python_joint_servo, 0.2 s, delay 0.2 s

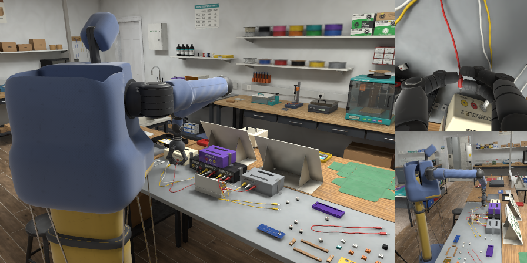R joints 89 24 -120 87 -57 1 75, 811 -103 51, 2 5 -100, 19 98 6, 3, tips 0 -16 159, 15 6 160, -15 14 160. Torso joints 905. Base. Camera -1071 -642 890, 93 19 -30, 20 -98 -1
arm.servo_j([1.560, 0.414, -2.092, 1.520, -0.990, 0.019, 1.302])
arm.gripper.move(0.003)
arm.move_thumb(0.000, -0.016, 0.159)
arm.move_index(0.015, 0.006, 0.160)
arm.move_middle(-0.015, 0.014, 0.160)
torso.move(0.905)
base.move(0.000, 0.000, 0.000)

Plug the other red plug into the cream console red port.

arm.servo_j([1.453, 0.427, -1.953, 1.439, -0.871, -0.066, 1.604])
arm.gripper.move(0.000)
arm.move_thumb(0.000, -0.014, 0.157)
arm.move_index(0.015, 0.005, 0.159)
arm.move_middle(-0.015, 0.012, 0.159)
